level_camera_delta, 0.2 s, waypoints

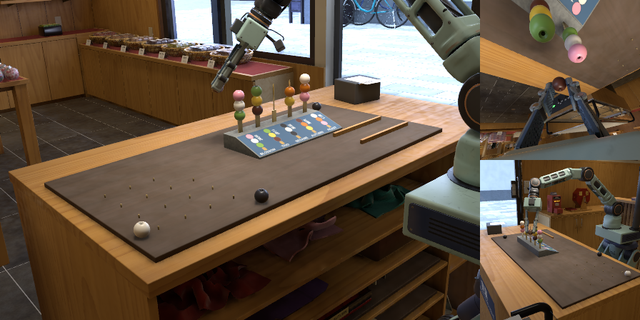R -68 286 1357, -59 81 -5, 8 0 -100, 27. Base. Camera 468, -2 35 94, 100 5 0

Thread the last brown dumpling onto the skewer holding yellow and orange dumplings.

R545485524500498500494 B500500500
